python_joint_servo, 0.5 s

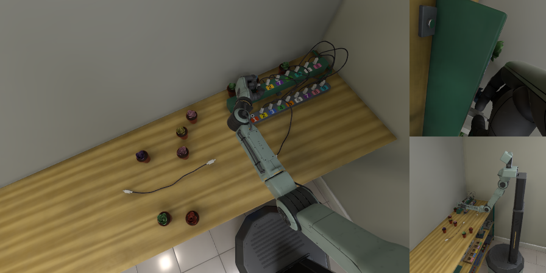R joints 1 23 70 -66 -48 -8, 758 -202 76, 10 -94 -33, 99 11 -2, 1, tips 20 41 129, 24 69 133, 8 54 75, -13 52 67. Torso joints 691. Base. Camera 347 191 840, 38 -8 -92, -45 -88 -11
arm.servo_j([0.013, 0.397, 1.220, -1.145, -0.837, -0.135])
arm.gripper.move(0.001)
arm.move_thumb(0.020, 0.041, 0.129)
arm.move_index(0.024, 0.069, 0.133)
arm.move_middle(0.008, 0.054, 0.075)
arm.move_ring(-0.013, 0.052, 0.067)
torso.move(0.691)
base.move(0.000, 0.000, 0.000)

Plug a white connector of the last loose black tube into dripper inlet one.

arm.servo_j([-0.065, 0.389, 1.340, -1.057, -0.978, -0.185])
arm.gripper.move(0.016)
arm.move_thumb(0.022, 0.032, 0.129)
arm.move_index(0.023, 0.080, 0.131)
arm.move_middle(0.008, 0.053, 0.086)
arm.move_ring(-0.013, 0.050, 0.076)
